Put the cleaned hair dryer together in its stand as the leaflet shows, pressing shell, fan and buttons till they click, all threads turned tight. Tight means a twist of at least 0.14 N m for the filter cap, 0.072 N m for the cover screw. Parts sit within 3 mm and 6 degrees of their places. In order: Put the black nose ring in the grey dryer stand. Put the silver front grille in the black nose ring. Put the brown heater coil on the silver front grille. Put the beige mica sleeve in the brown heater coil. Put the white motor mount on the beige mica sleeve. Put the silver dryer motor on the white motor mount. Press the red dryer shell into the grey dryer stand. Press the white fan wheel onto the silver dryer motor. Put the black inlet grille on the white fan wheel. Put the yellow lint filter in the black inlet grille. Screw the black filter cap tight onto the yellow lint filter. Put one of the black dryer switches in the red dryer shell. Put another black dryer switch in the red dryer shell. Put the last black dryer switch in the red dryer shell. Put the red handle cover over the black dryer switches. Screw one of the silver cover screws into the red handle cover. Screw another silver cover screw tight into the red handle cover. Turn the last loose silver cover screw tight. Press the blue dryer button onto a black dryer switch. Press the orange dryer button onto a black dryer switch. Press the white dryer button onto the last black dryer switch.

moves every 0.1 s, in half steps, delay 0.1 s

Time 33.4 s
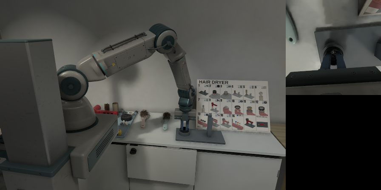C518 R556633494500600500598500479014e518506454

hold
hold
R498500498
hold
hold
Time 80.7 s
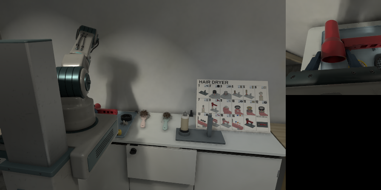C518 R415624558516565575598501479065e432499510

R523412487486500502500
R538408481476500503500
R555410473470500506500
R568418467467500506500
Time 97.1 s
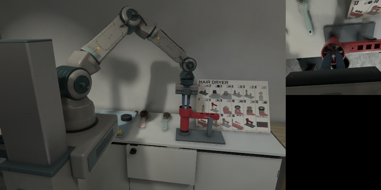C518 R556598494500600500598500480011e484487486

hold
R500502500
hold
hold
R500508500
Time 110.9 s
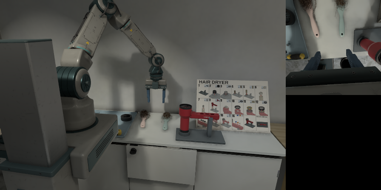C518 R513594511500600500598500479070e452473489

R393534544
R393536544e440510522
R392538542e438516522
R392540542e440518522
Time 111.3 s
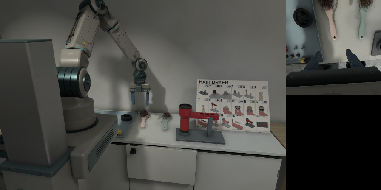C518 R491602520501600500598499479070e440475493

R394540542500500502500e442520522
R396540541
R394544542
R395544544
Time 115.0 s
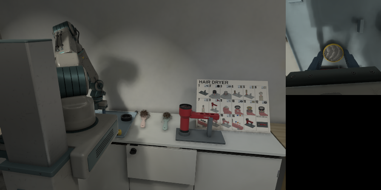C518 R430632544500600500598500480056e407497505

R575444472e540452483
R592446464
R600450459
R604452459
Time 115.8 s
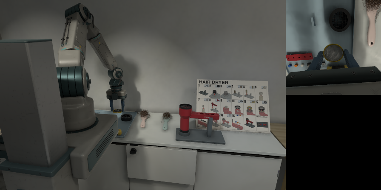C518 R467612530500600500598500480056e431479497

R604460461
R606462458
R608460458
R607462456e554488483
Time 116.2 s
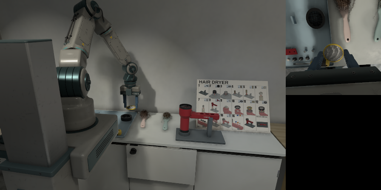C518 R488604521499600500598500479056e443475493

R607464456e553494485
R607466456
R610466458
R608466458
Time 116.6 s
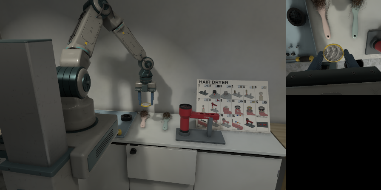C518 R510596513499600500598501480056e455474489

R607468456500500498500
R609470456e557512487
R609472456e561518488
R608476458e563522488
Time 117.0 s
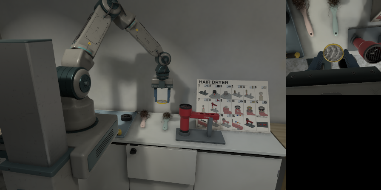C518 R532590504500600500598500479056e467476486

R600482461e563524488
R588486465e557524489
R567494473e545522490
R548500480e533518494
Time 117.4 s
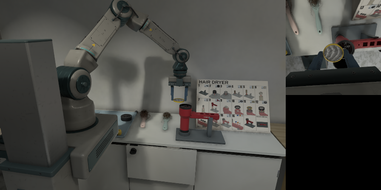C518 R551586496500600500598500479056e478481484

R525502491
hold
hold
hold
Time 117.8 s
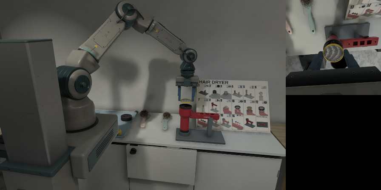C518 R556586494500600500598500480056e481482484

hold
hold
R500516498
R500532498
R500536500
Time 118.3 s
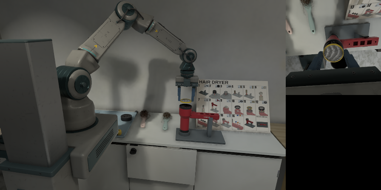C518 R556588494500600500598500480056e482483484

R500526500
R500514500
R500508500
hold
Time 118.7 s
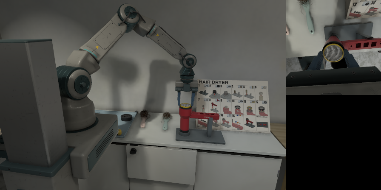C518 R556593494500600500598500479056e483485485

R500500500
hold
hold
R500500500500500500510
hold
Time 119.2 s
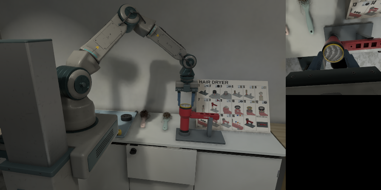C518 R556593494500600500598500479065e483485485

hold
hold
R500494500
R498482500500496500500
R489470507500490500500
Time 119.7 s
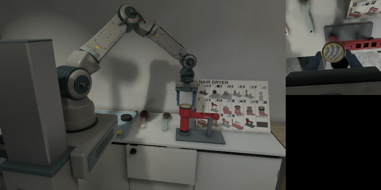C518 R556592494500600500598500480066e482484484

R474466517500480500500
R457474530500472500500
R441492540500466500500
R430508549500462500500e459482509
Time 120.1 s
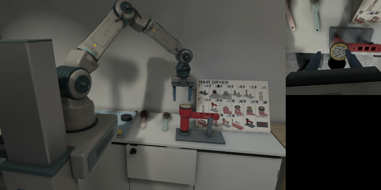C518 R548587499500600500600500498066e476479484

R428518550500460500500e461488513
R430524549500460500519e466492514
R431528547500460500500e471496512
R431530547500460500500e473498511
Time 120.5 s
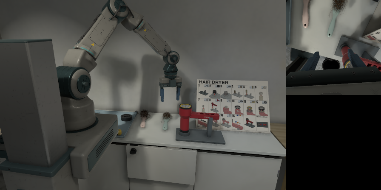C518 R534592509500600500597500526085e469477486

R431532547500460500500e475500513
R431532547500460500500e478502515
R431534545500460500500e478506517
R433534545500460500500e478510519
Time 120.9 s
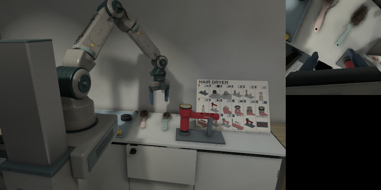C518 R520598519500600500586500552085e464477489

R433536547500460500500
R433538547500460500500
R433538545500460500500
R433538545500460500500
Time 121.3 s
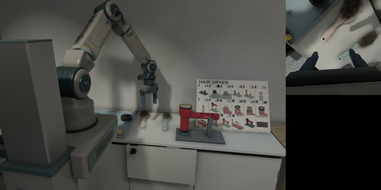C518 R506606528500600500568500574085e460480493

R433538547500460500500
R433538547500460502500
R433540545500460502500
R433540545502460500500e475526527
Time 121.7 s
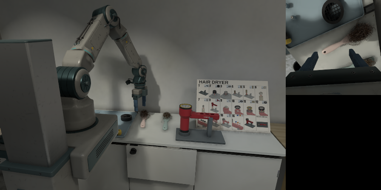C518 R493614537500600499544501590085e457485498

R431540547502460500500
R431540547500466500500
R437538544500478500500
R444534537500490500500
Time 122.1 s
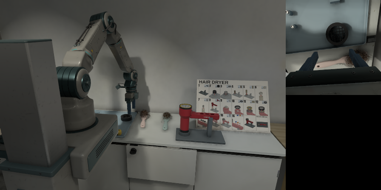C518 R479622547500600499522501598085e451491504

R457524530
R472516518
R489506509502500500500
hold
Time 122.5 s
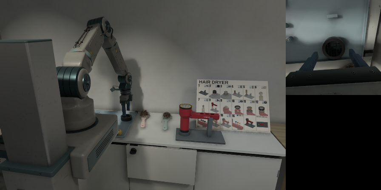C518 R473626551500600500521500598085e447495507

hold
hold
R500514500
R498528500
R498536498
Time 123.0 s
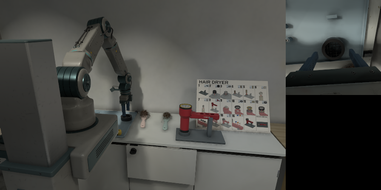C518 R473628551500600500521500598085e448497508

R500534500
R502528500500500500500
R502520500
R500512500
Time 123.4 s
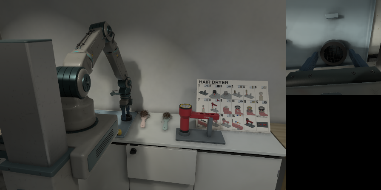C518 R473634551500600500521500598085e449501510

hold
hold
R500500500500500500482
hold
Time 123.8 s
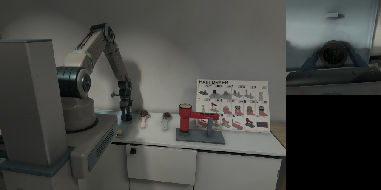C518 R473635551500600500521500598085e449501510

hold
hold
hold
R500500500500500500493
R500500500500500500504
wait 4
R500486500
R504470498e489478491
R517452488
